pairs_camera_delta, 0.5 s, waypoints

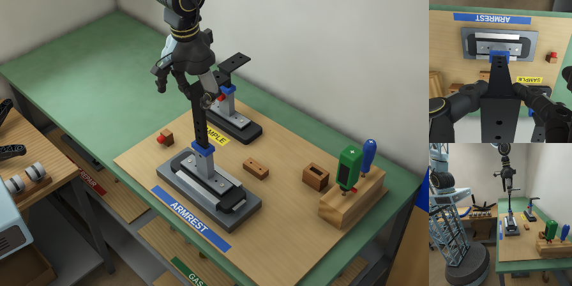R -41 -107 1120, 10 66 74, -69 -49 53, 28, tips 0 -27 175, 30 95 176, 0 24 177, -30 95 176. Camera 1872, -6 -71 -70

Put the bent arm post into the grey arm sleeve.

position x=+2 y=+6 z=+8 rotation rx=+0.5 ry=+0.1 rz=+0.2 grip=-15 thumb thumb_x=+0 thumb_y=+22 thumb_z=-9 index index_x=+0 index_y=+0 index_z=+0 middle middle_x=+0 middle_y=-34 middle_z=-15 ring ring_x=+0 ring_y=+0 ring_z=+0
